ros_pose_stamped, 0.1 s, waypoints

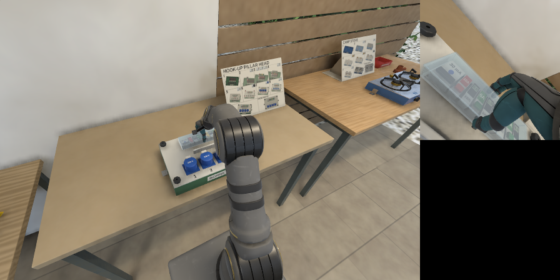R 590 -102 86, 0 0 -100, 100 -2 0, 53, tips 12 6 104, 18 71 105, 3 71 105. Base. Camera 13 124 666, 65 -30 -70, -43 -90 0
pose: {position: {x: 0.5905, y: -0.1017, z: 0.0865}, orientation: {x: -0.713, y: -0.701, z: 0.000, w: 0.000}}
gripper: {position: 0.0526}
thumb: {thumb_x: 0.0117, thumb_y: 0.0059, thumb_z: 0.1044}
index: {index_x: 0.0175, index_y: 0.0708, index_z: 0.1052}
middle: {middle_x: 0.0026, middle_y: 0.0714, middle_z: 0.1052}
base: {forward: 0.0000, left: 0.0000, turn_left: 0.000}

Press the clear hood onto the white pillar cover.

pose: {position: {x: 0.5894, y: -0.1022, z: 0.0750}, orientation: {x: -0.712, y: -0.702, z: -0.004, w: 0.004}}
gripper: {position: 0.0377}
thumb: {thumb_x: 0.0148, thumb_y: 0.0400, thumb_z: 0.0973}
index: {index_x: 0.0167, index_y: 0.0486, index_z: 0.1015}
middle: {middle_x: 0.0035, middle_y: 0.0591, middle_z: 0.1023}
base: {forward: 0.0003, left: 0.0009, turn_left: 0.000}
